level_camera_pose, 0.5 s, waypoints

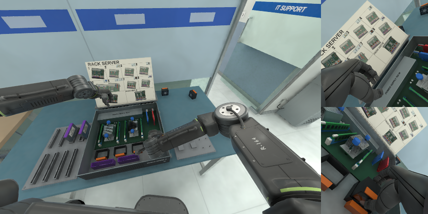R -37 579 290, 9 99 9, -17 -7 98, 31, tips 12 15 104, 19 59 105, 7 59 104, -8 28 56, -18 34 44. L -288 418 437, 0 100 0, -8 0 -100, 18, tips 13 -24 104, 20 -54 105, 6 -55 105, -8 -34 56, -18 -33 50. Base. Camera 634, 0 72 70, 100 0 0
R491645323509599509483493598031t500500500i500500500m500500500r500500500l500500500 L428604359500600500492500400018t500500500i500500500m500500500r500500500l500500500 B500500500

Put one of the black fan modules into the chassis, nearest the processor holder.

R491649323509599509483493598017t506544482i498480493m498481492 L428605360500600500492500400018t500499500i500499501
